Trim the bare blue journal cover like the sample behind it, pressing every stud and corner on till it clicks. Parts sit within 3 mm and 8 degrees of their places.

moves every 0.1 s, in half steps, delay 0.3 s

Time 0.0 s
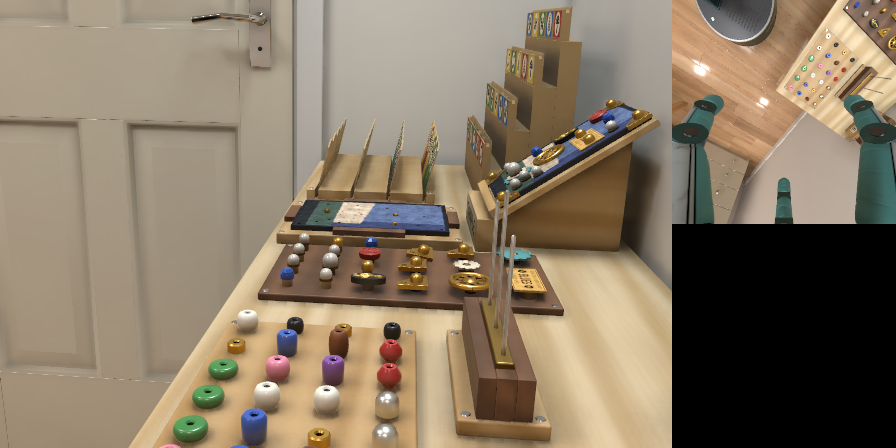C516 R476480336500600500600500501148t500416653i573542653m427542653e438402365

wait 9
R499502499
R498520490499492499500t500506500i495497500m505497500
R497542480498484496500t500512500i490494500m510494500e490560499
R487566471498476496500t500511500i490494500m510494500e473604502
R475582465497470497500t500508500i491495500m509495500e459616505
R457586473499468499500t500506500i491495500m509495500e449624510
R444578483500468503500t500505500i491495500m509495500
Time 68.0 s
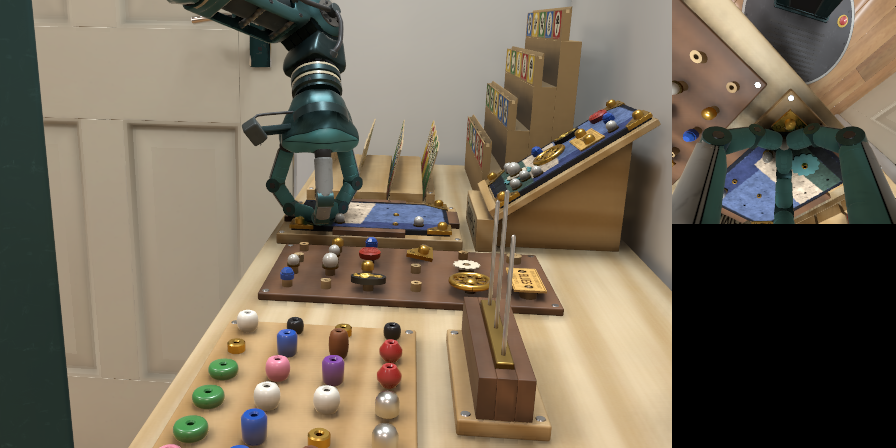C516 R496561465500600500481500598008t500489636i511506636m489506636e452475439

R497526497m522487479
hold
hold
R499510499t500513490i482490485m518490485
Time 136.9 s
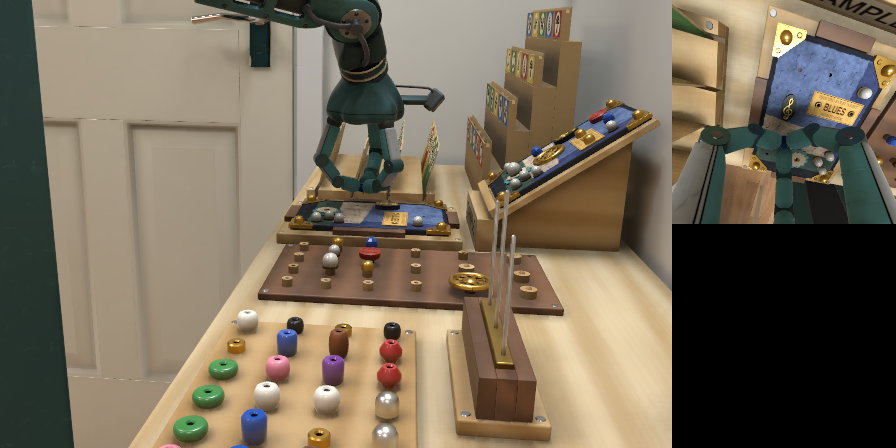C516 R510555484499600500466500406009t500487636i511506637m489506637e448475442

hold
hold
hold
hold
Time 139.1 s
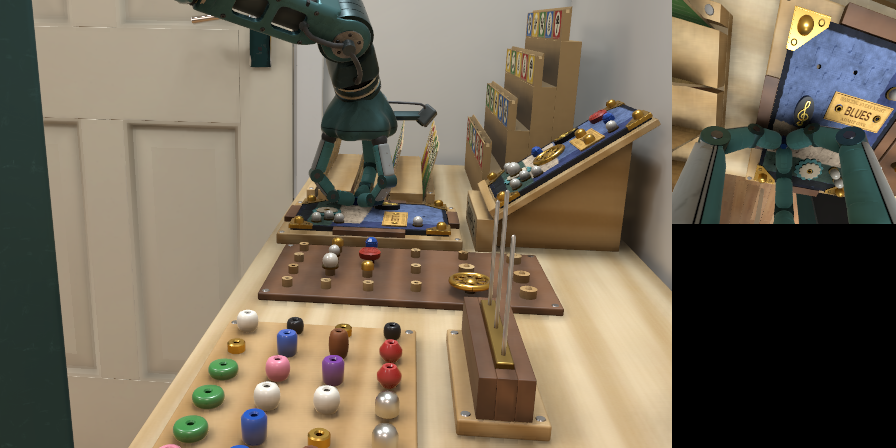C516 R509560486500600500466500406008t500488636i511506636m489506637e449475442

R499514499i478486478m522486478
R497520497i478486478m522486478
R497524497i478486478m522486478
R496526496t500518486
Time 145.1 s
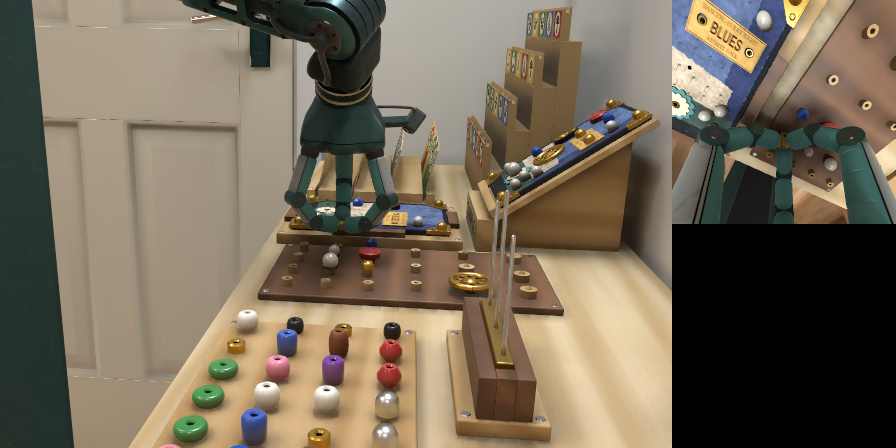C516 R504557446500600500496500400009t500487636i511506636m489506636e448475453

R542504549501524499500t500502499i499498499
R532506536501520499500
R520508522501514499500
R513508512501508499500
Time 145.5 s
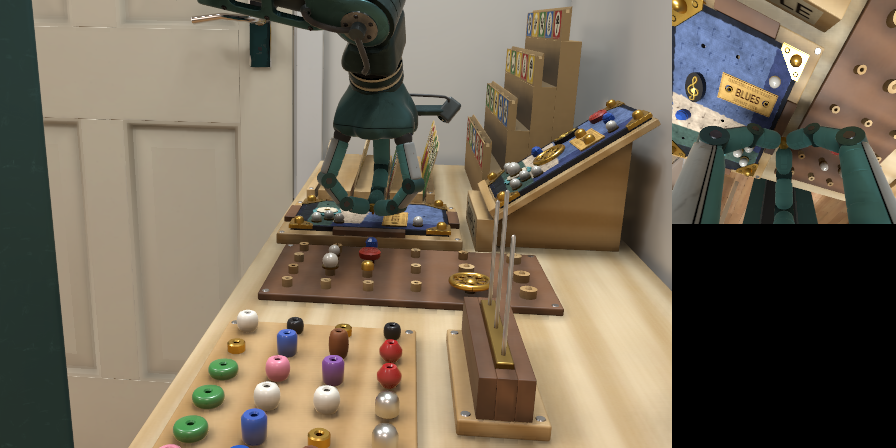C516 R514555457499600499478499403009t500487636i511506636m489506636e449475449

R507506507500504500500
R504504504
hold
R500500500501500499500
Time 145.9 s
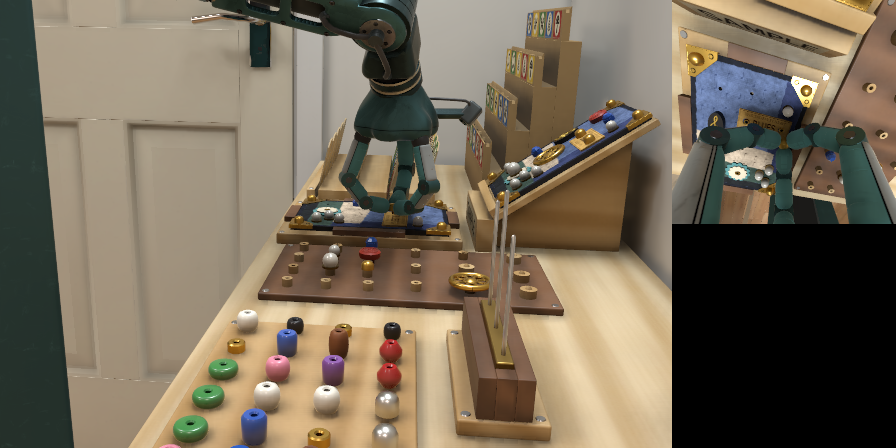C516 R519557462500600500467500406009t500487636i511506636m489506636e452475448

hold
hold
hold
R500506500t500502498i499498499m501498499
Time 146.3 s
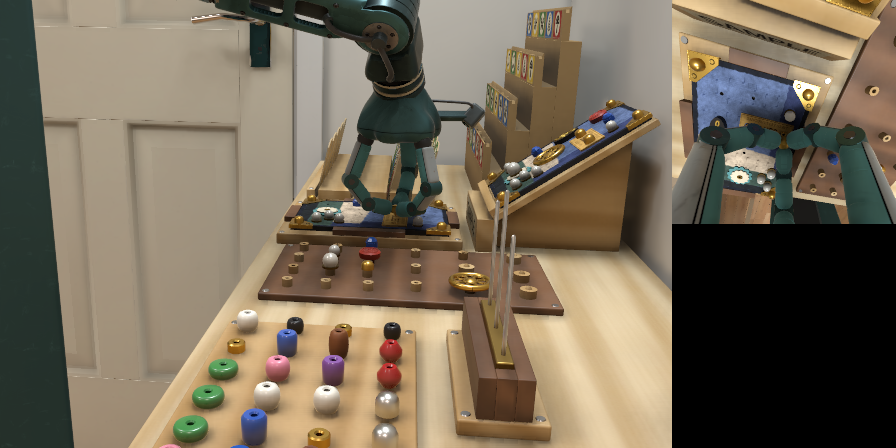C516 R520557463500600500466500406009t500487636i511506636m489506636e453475448

R500512500i499498499m501498499
R500512500i499498499m501498499
R500510500
R500508500
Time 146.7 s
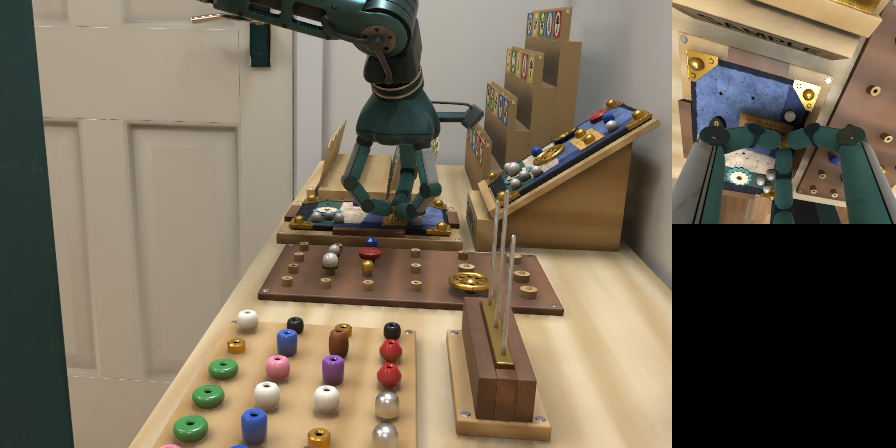C516 R520558463500600500466500406009t500487636i511506636m489506636e453475448

R500506500
hold
hold
hold
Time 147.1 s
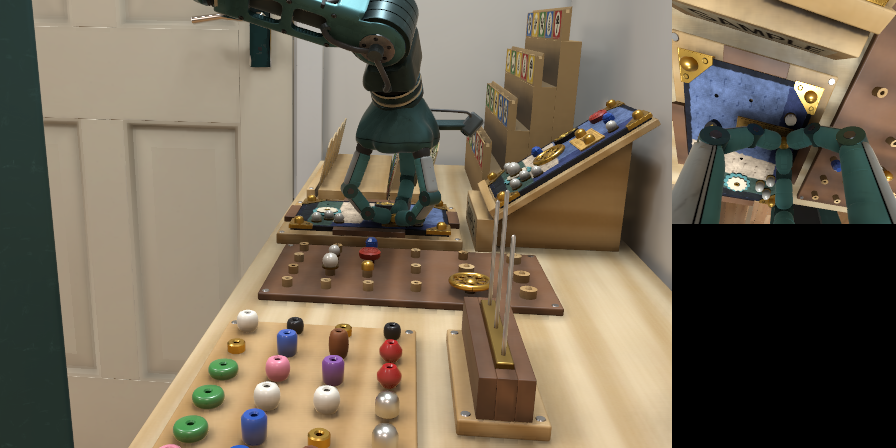C516 R520560463500600500466500406009t500487635i511506636m489506636e453475448

hold
hold
Rt500501500i499499500m500499500
Rt500501500i499500500
Rt500499500i501500500m499501500
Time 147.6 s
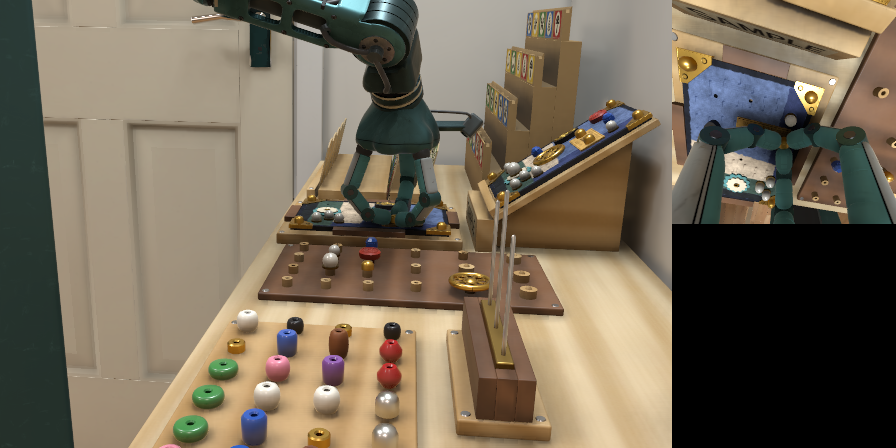C516 R520560463500600500466500406009t500487635i511506636m489506636e454476448

Rt500498500i502501500m498501500
Rt500498500
hold
R500496500i501501500m499501500
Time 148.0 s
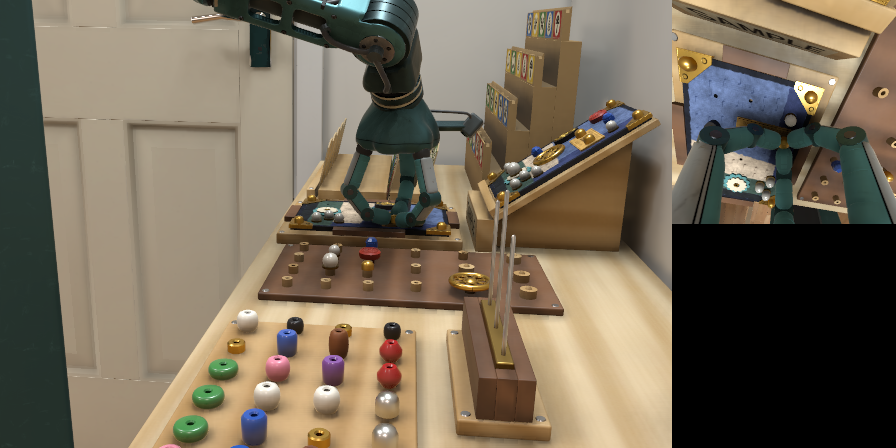C516 R520560463500600500466500406011t500487636i512507637m488507636e454476448

R500492500
R500488500t500499500
R500488500
R501490501
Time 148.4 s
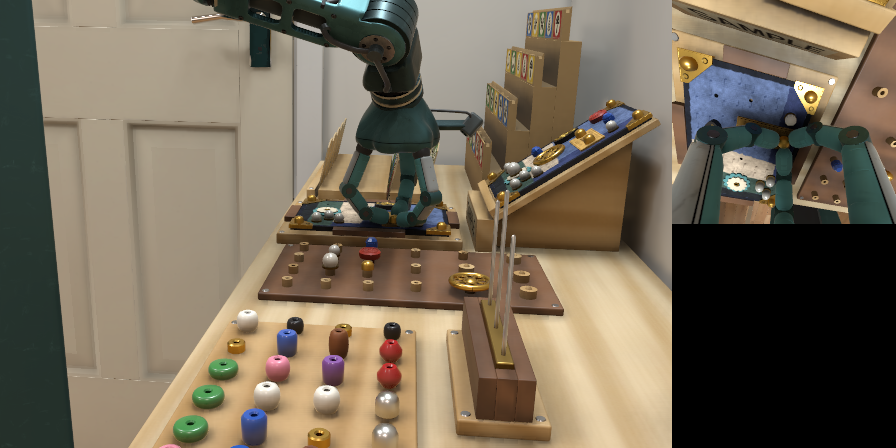C516 R520560463500600500466500406014t500485636i513508637m487508636e453476448

hold
R500498500t500500501
hold
Rt500505500i495497499m504498500
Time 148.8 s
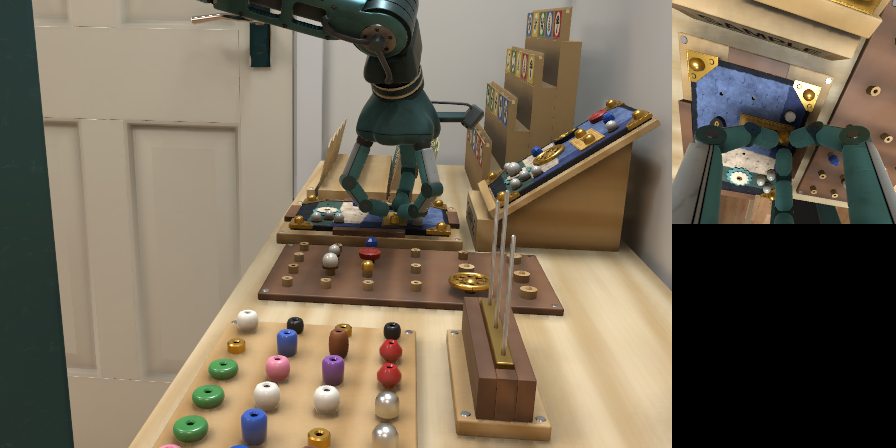C516 R520557463500600500466500406015t500484636i514508637m486508636e453475448

Rt500505500
Rt500505500i495497500m504498500
Rt500504500i496498500m504498500
Rt500504500i496498500m504498500
Rt500505500i495497500m504498500
R500502500i496498500m504497500
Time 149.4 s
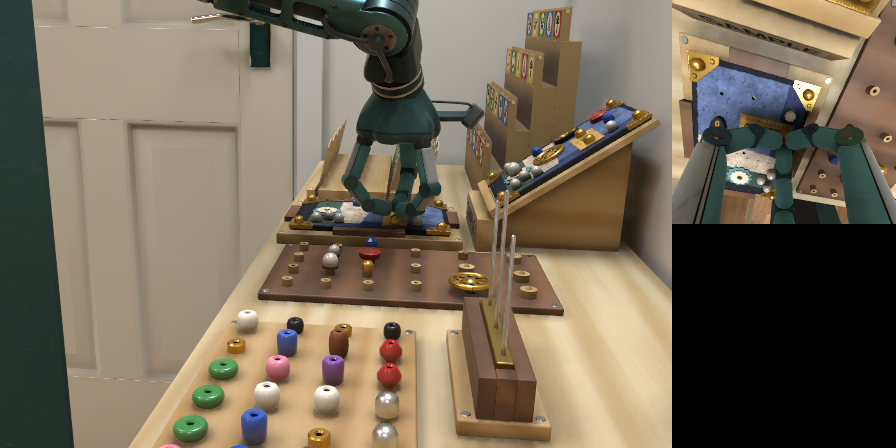C516 R520557463500600500466500406006t500489636i509505636m490506636e453475448

R500506500t500503498i496498497m503498498
R500512500t500508494i489494491m510494492
R497518500499500501500t500518484i477487476m522487477
R496524499t500526475i470482461m529483462
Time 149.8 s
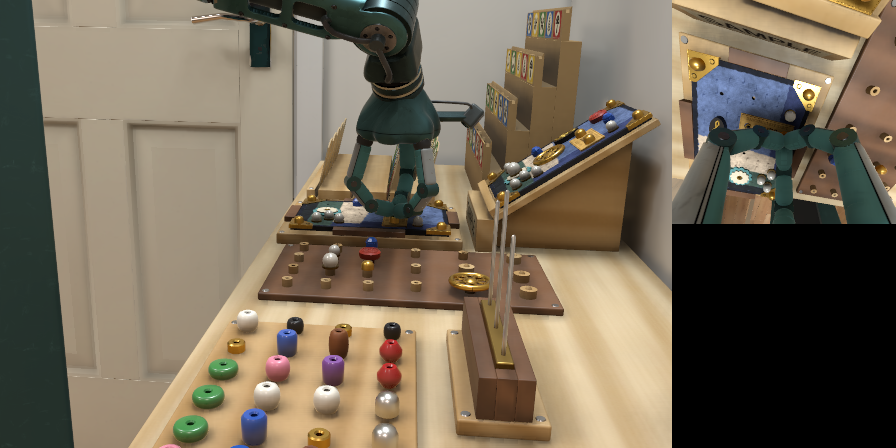C516 R520557463500600500466500406000t500492638i507504638m493504638e453475448

R494528497t500525475i469482460m530483461
R493528496
Rt500525476m530483462
Ri469482461
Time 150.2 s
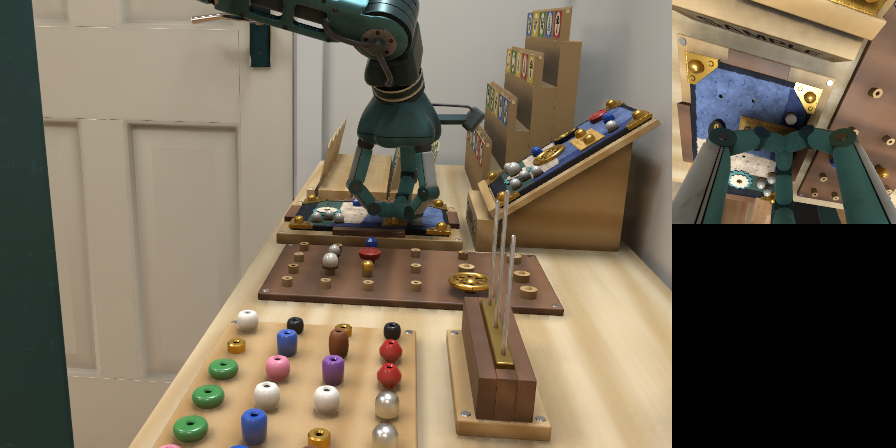C516 R520559463500600500466500406000t500494635i506503635m494503635e454475447

hold
hold
R494508497
R494490494t500524477i470483462m530483463
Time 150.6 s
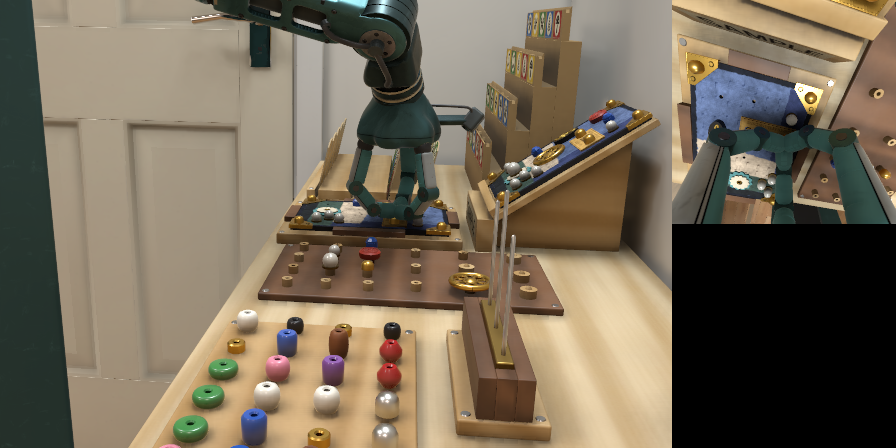C516 R520559463501600500466501406000t500494635i506503635m494504635e454475447

R491478480t500517483i477486473m523487474
R486474459t500501494i494496491m506496491
R474484437t500489501i508505500m492505500
R469494426t500488501i510506501m490506501
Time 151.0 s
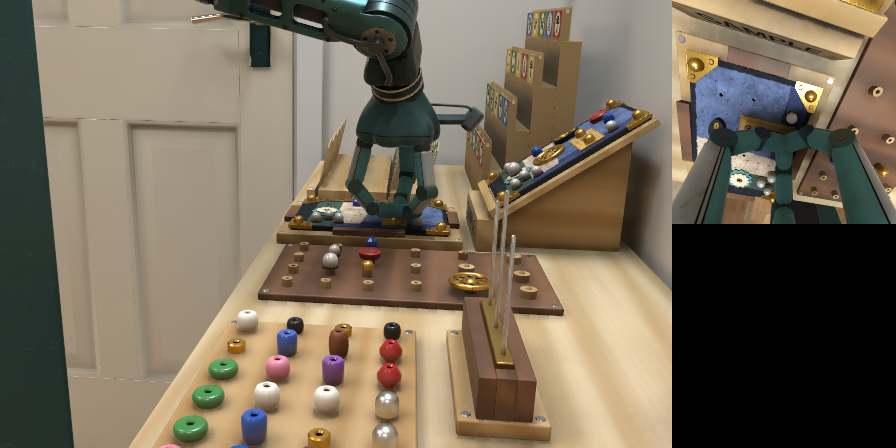C516 R520558463500600500466499406000t500494636i506503636m494503636e453476448

R473502436
R483508451
R492512470
R497510486
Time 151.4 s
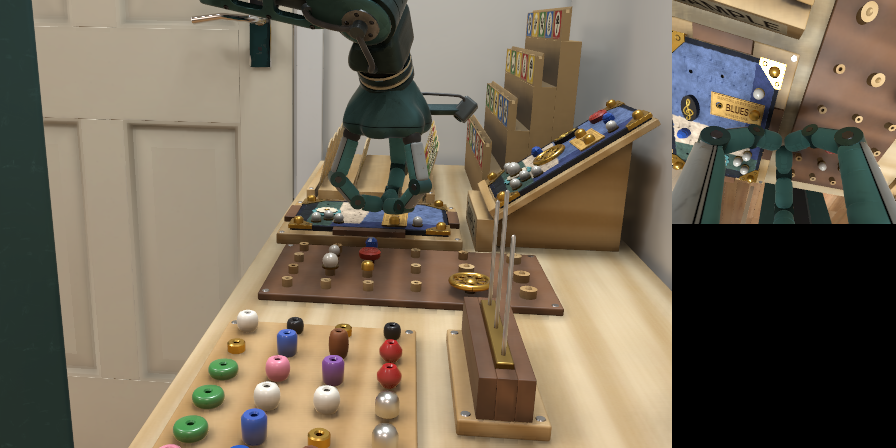C516 R515554451500600500466500406010t500486636i511506635m489506635e449475450

hold
R499500499
hold
hold
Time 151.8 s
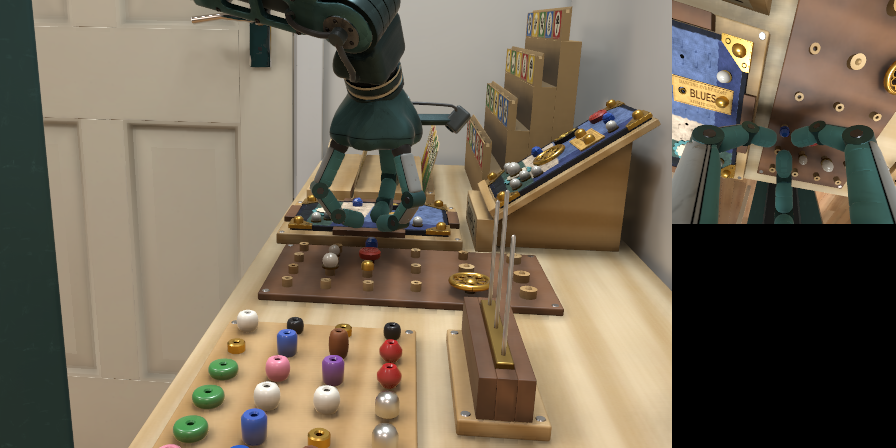C516 R513556444500600500466500406020t500482636i516509636m484509636e450475452

hold
R500512500
R499522501
R499524501
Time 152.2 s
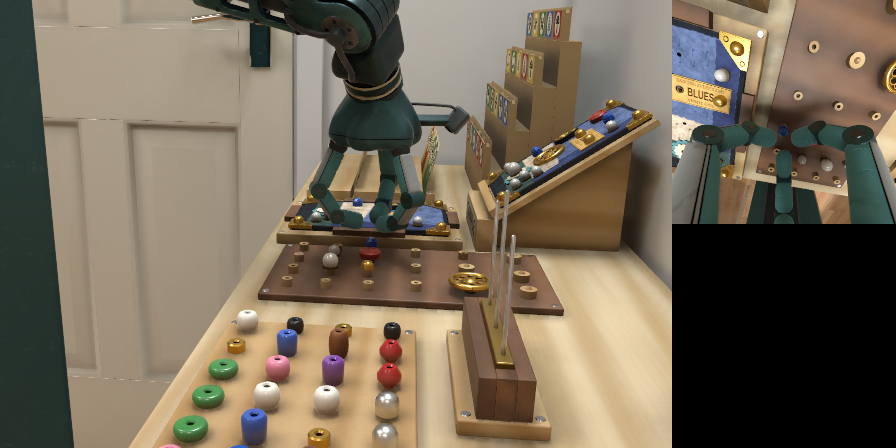C516 R512556444500600500466500406020t500482636i516509636m484509636e450475452

R500520500501498499500
R501514499
R501510499
hold
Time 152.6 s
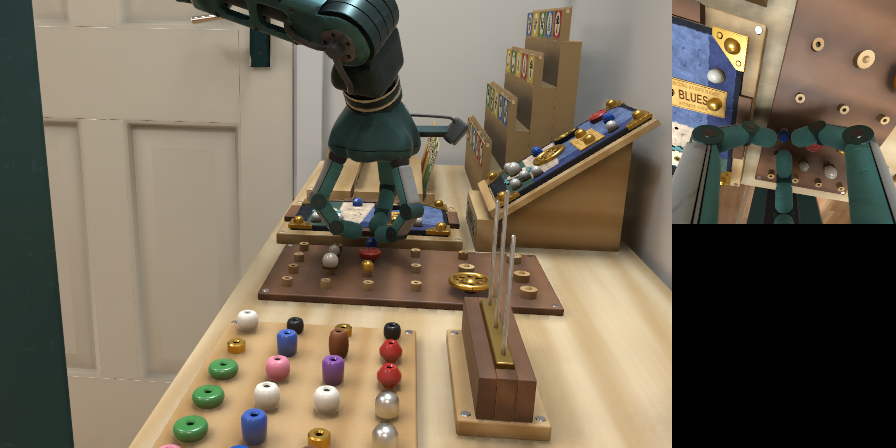C516 R512560444499600500466499406020t500482636i516509636m484509636e451475451

hold
Rt500503500i498499500m502499500
Rt500505500i496498500m504498500
Rt500505500i496498500
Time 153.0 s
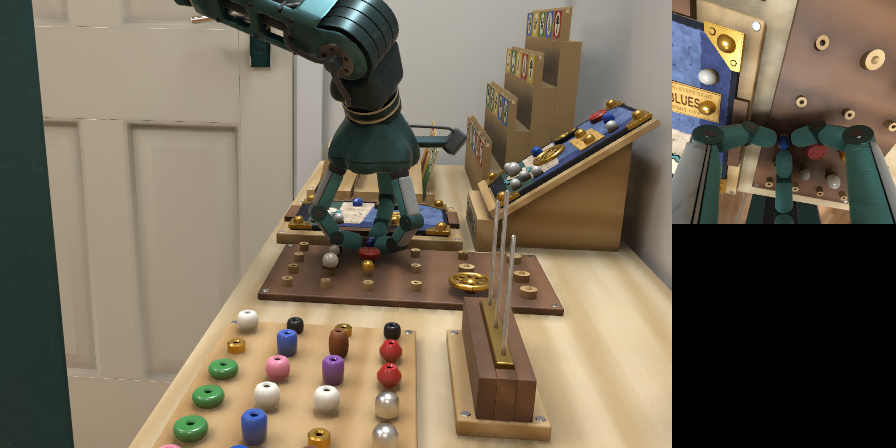C516 R512562444500600500467500406020t500482636i516509636m484509636e452475451

Rt500504500i496497500m504498500
Rt500504500i496497500m504498500
Rt500499500i499500500m504498500
Rt500500499i498499498m502499499
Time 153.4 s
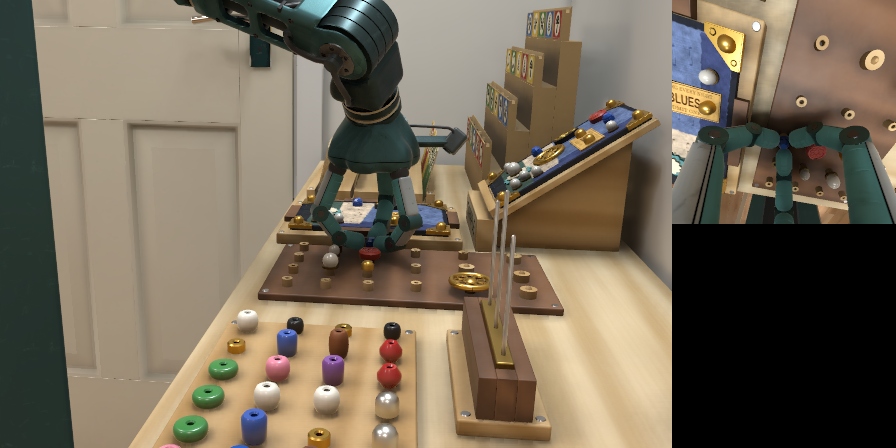C516 R512562444500600500467500406013t500486636i513507637m487508636e452475451

Rt500501498i497498497m502499497
Rm501499498
Rt500502499
Ri498499499
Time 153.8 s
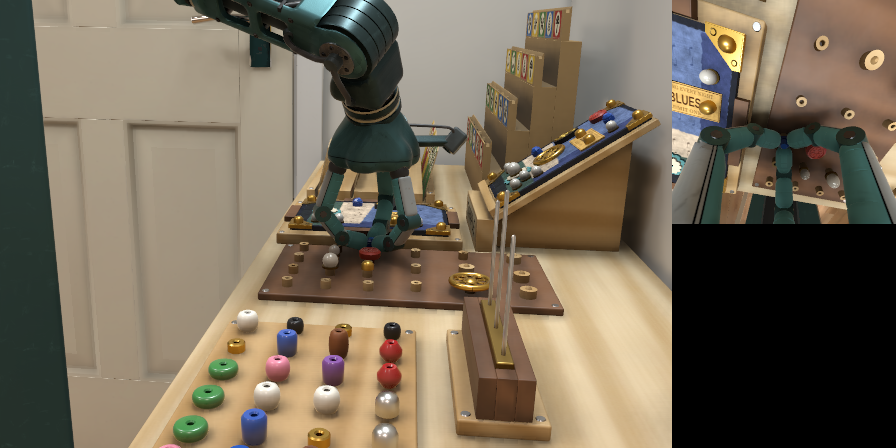C516 R512562444500600500467500406010t500486637i511507637m489506637e452475451

hold
hold
R500494500
R500490500
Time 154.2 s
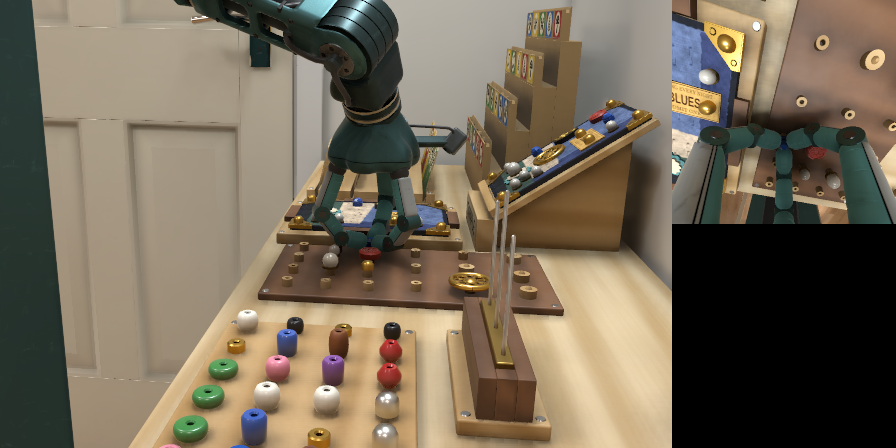C516 R512562444500600500467500406009t500487636i511506636m489506636e452475451

R500486500
R502482504
R509478517
R519476535
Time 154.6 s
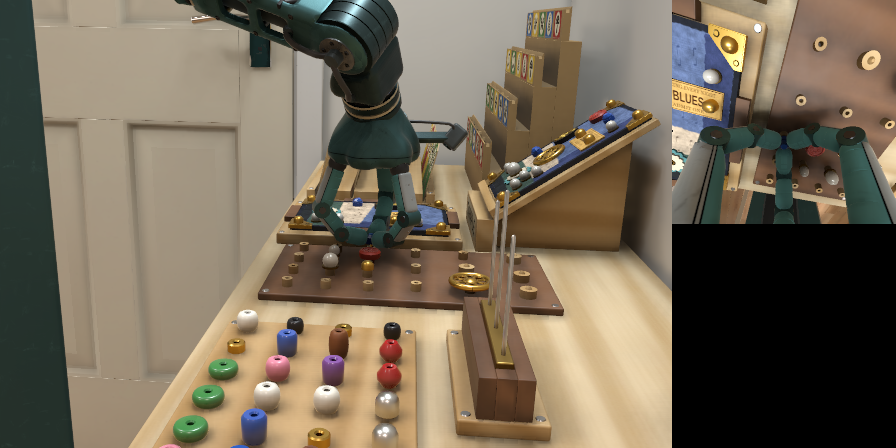C516 R512560444500600500467500406009t500487636i511506636m489506636e452475451

R532480556
R541486570
R546494577
R547500578
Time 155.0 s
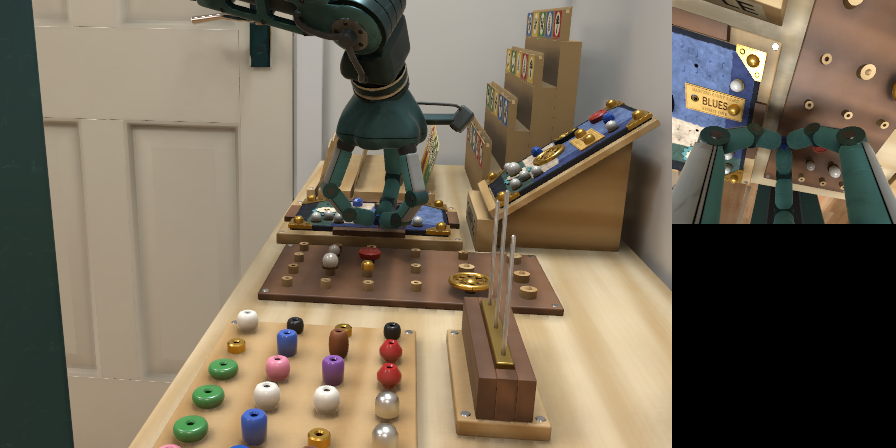C516 R515556449500600500467500406009t500487636i511506636m489506636e450475451

R540506568
R534508554
R524510539
R516510527
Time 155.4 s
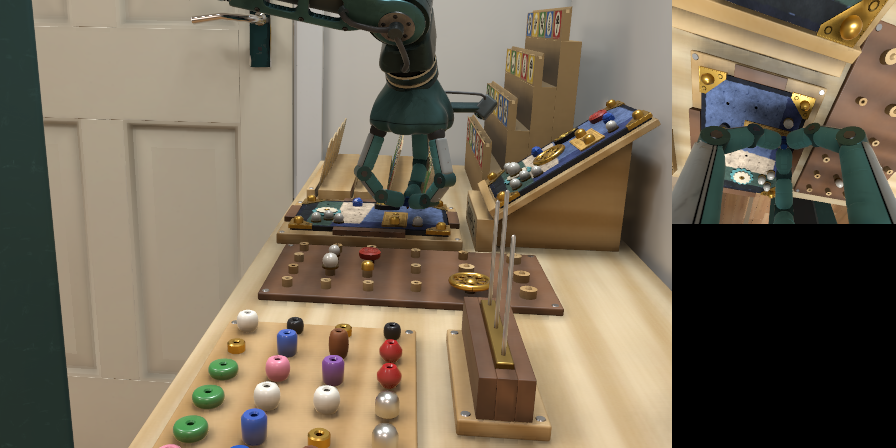C516 R525555465500600500467500406009t500487636i511506636m489506636e456476447

R507510513
R503506506
R501504501500500500500
hold
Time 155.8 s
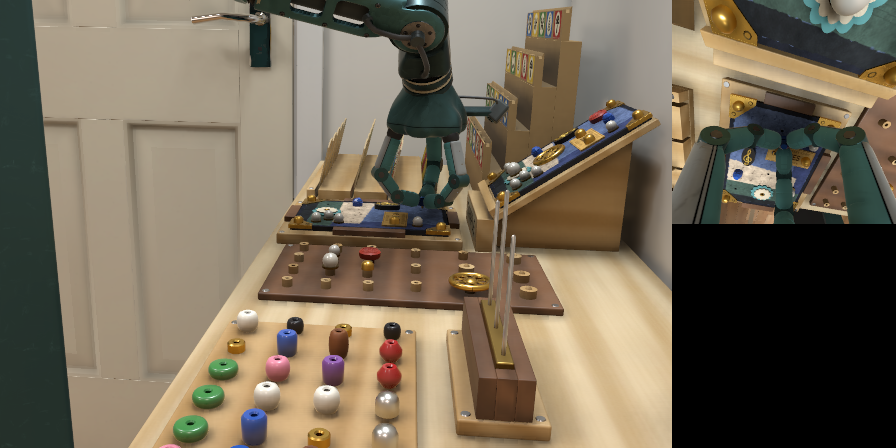C516 R529557473500600500467500406009t500487636i511506636m489506636e462476448

R500500500
hold
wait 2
R500504500
R499510499500502500500
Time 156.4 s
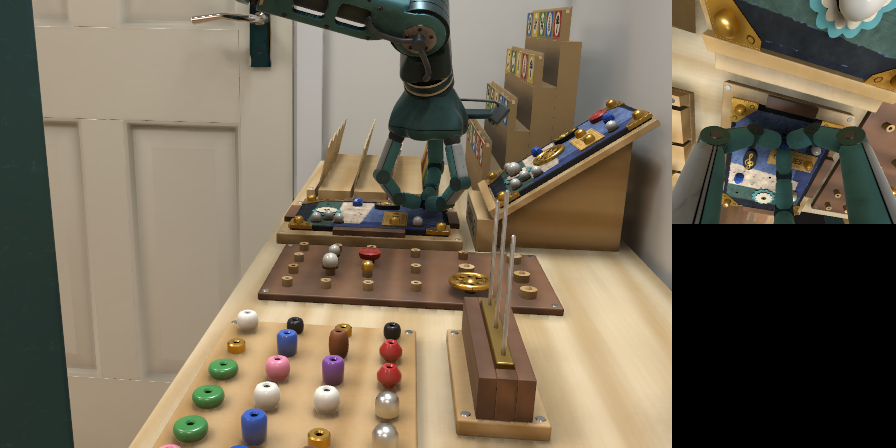C516 R530558473500600500467500406009t500487636i511506636m489506636e463476448

R501512499
R501510499
R500506500
R500506500
hold
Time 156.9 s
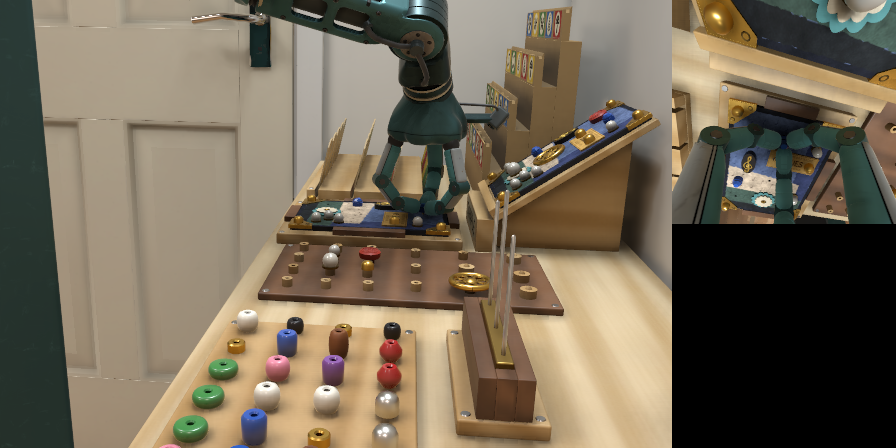C516 R530559473500600500466500406009t500487636i511506636m489506636e464476448

Ri498498498m501498498
hold
hold
hold
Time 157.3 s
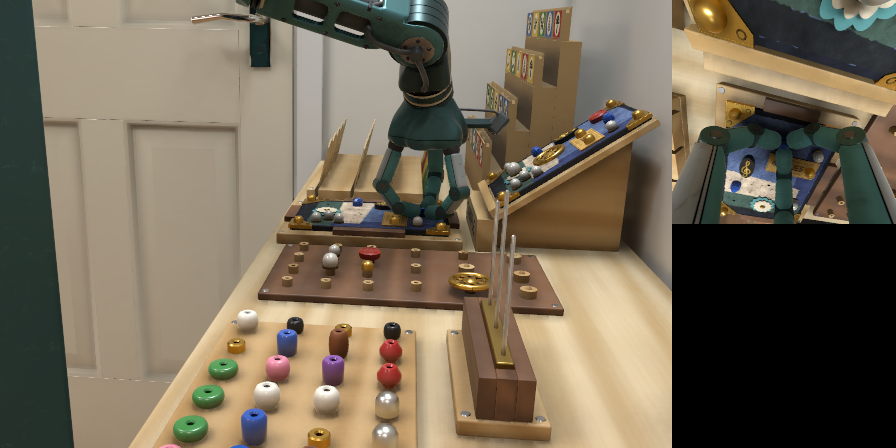C516 R530561473500600500466500406009t500487636i511506636m489506636e464476448

R500502500t500505497i493494495m507495496
R500504500t500511492i485490487m514491489
R497508500t500517487i478486478m521487480
R497514500i478486478m521487480
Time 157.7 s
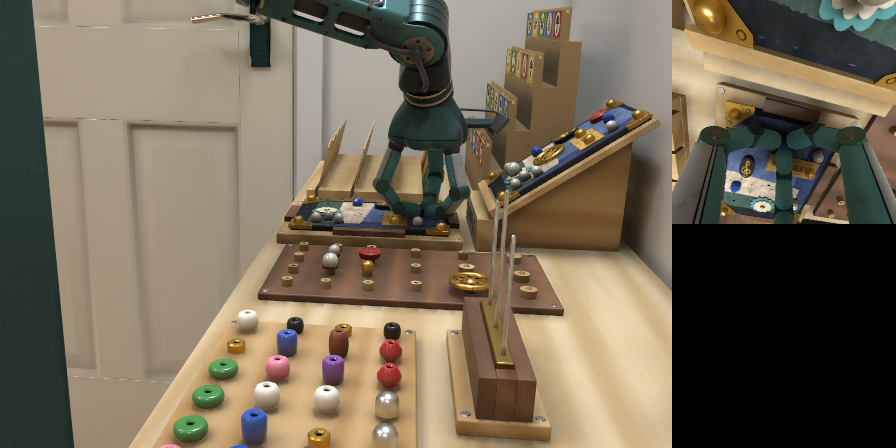C516 R530561473500600500466500406009t500487636i511506636m489506635e464476448

R496522499i478486478m521487480
R494526497i478486478m521487480
R494526497t500517487m522487480
hold
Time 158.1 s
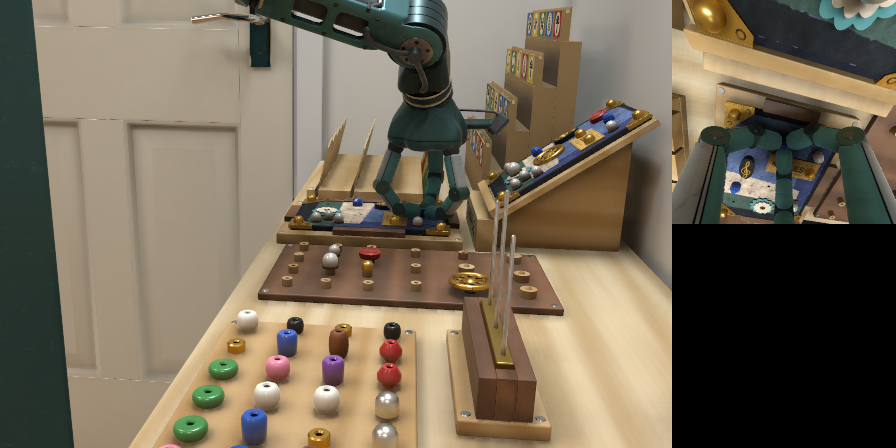C516 R530561473501600500466500406008t500488635i511506636m489506635e464475448

hold
R496512499t500513491i482490485m517490486
R499498499t500505497i493496496m507496496
R499496499t500499500i500500499m500500499
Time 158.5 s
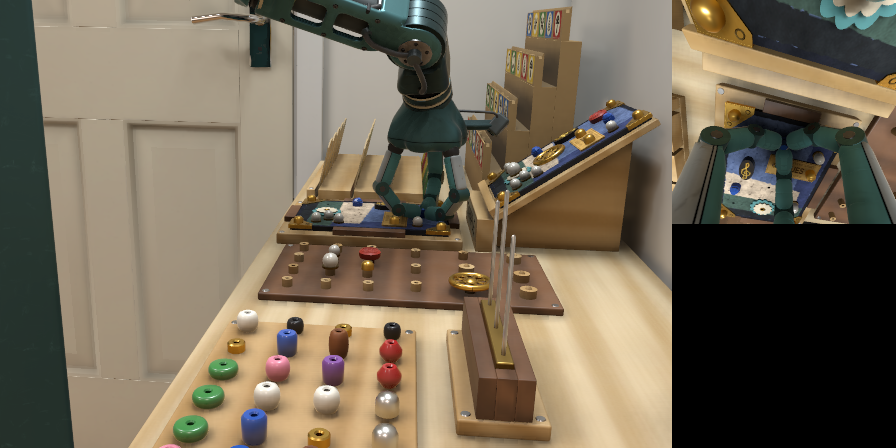C516 R530561473501600500466501406009t500488635i511506635m489506635e465475448

R499496499t500498500i501501500m499501500
R499488499t500497500i502501500m498501500
R497480497t500500499i499500500m500500499
R490476485500502500500t500497500i503502500m497502500
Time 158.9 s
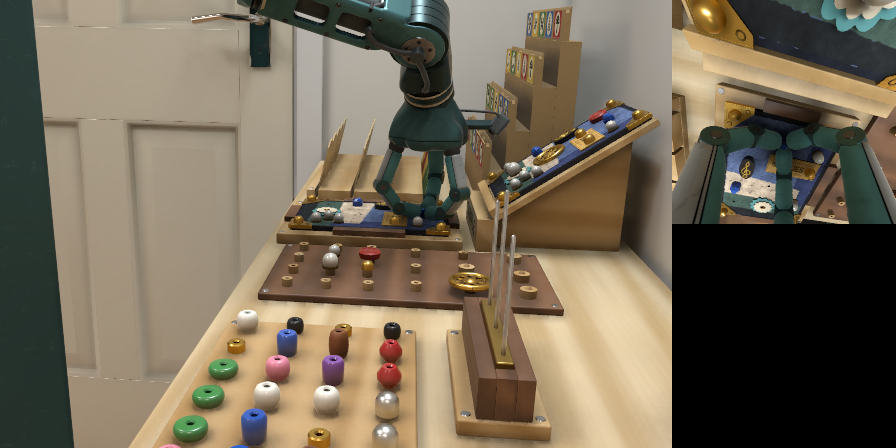C516 R530561473500600500466500406009t500487636i511506636m489506635e464476448

R479476467500506500500t500495501i505503500m496502501
R468480444500508500500m496503502
R456484427500508500500
R451488420500508500500
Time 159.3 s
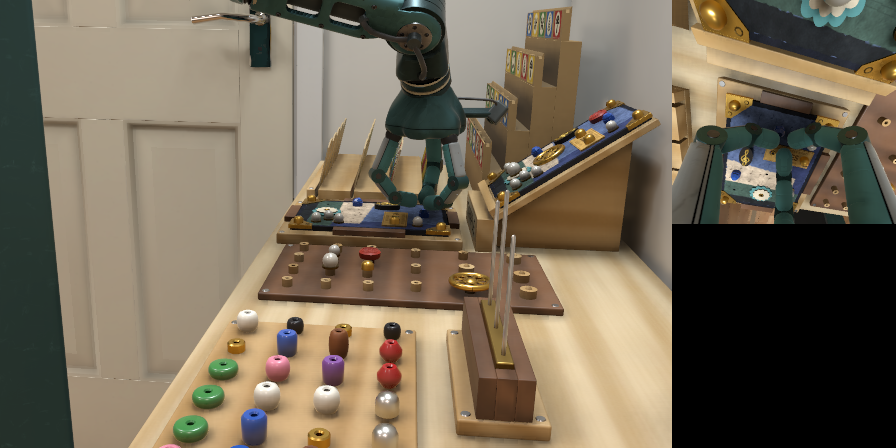C516 R528557471500600500465500406014t500484635i513507636m487508635e462476448

R453492419499508501500
R453498419499508501500
R453502419499506501500
R453504419497506500500
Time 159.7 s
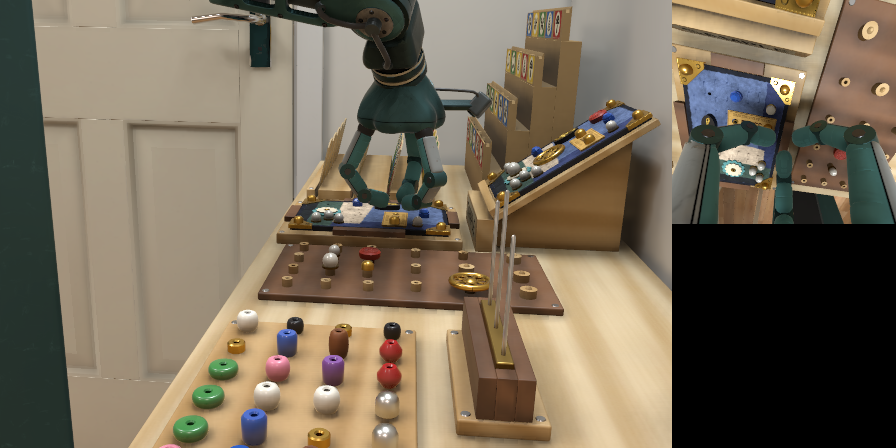C516 R519553455500600501459501409022t500481636i517510636m484509636e451475448

R454504420497508500500
R459508430499508501500
R466510443499506501500
R476510458499504501500
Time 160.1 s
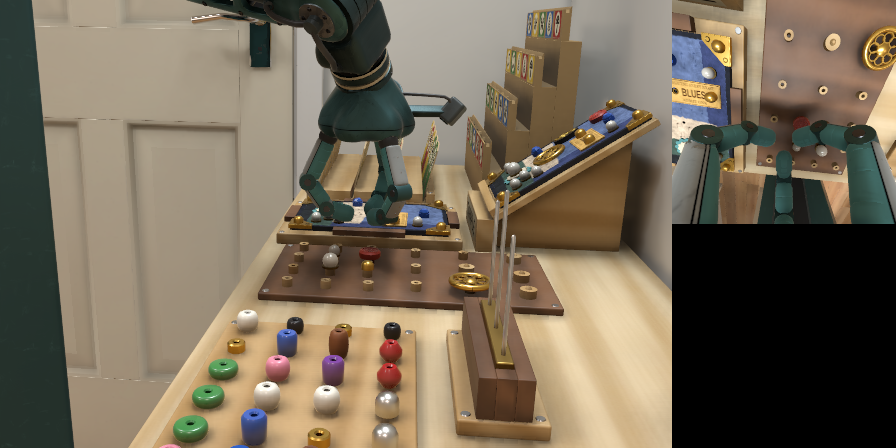C516 R509553438501600501454501411022t500481636i517510636m484510636e447475454

R485510472499504501500
R491508483
R496506493499500501500
hold
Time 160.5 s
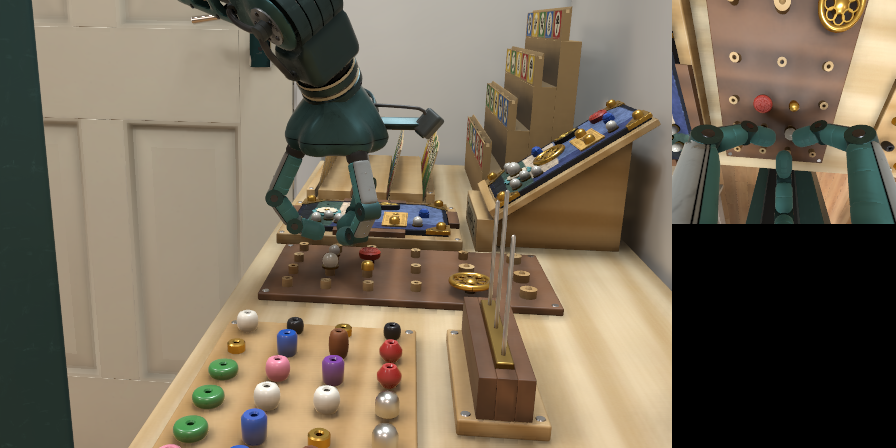C516 R502555427501600501450501413022t500481636i517510636m484510636e451475457

hold
R501500499
hold
hold
hold
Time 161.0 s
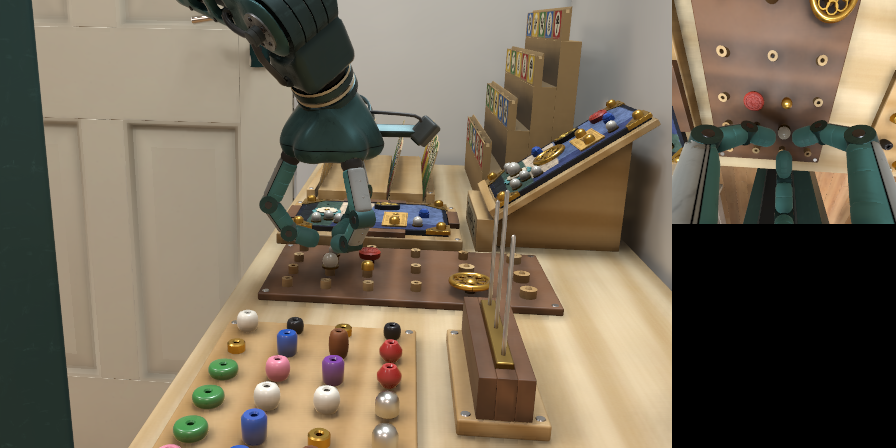C516 R501556426500600500450500413022t500481636i517510636m484510636e452475456

R500510500
R500520500
R500522500
R500520500
R500514500
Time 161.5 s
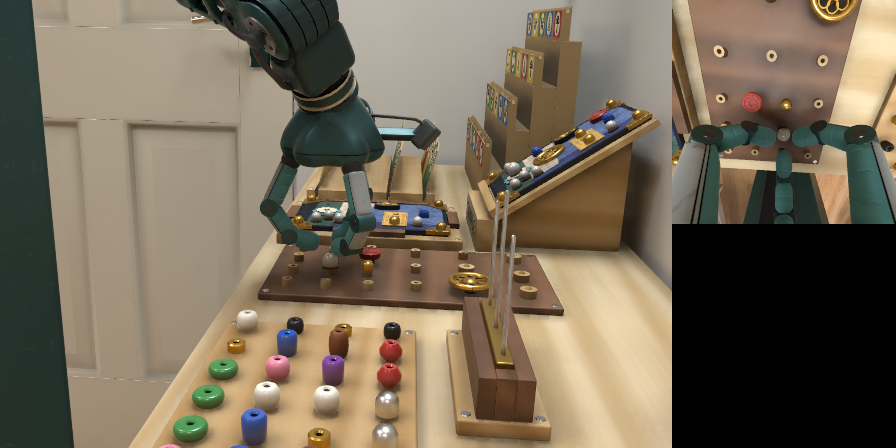C516 R501558426500600500450500413022t500481636i517510636m484510636e452475456

R500508500
R500504500
hold
hold
